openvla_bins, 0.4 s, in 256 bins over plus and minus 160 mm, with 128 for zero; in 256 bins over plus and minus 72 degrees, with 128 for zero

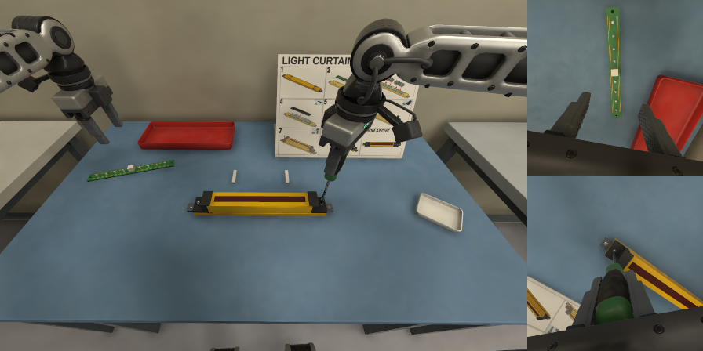R 148 -23 419, 0 66 75, -67 56 -49, 29. L -401 -117 528, 0 66 75, 0 -75 66, 63. Base. Head -2 49. Camera 470, 0 -66 -75

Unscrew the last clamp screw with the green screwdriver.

129 129 127 128 69 62 45 128 128 128 128 128 128 147 128 128 128 128 128
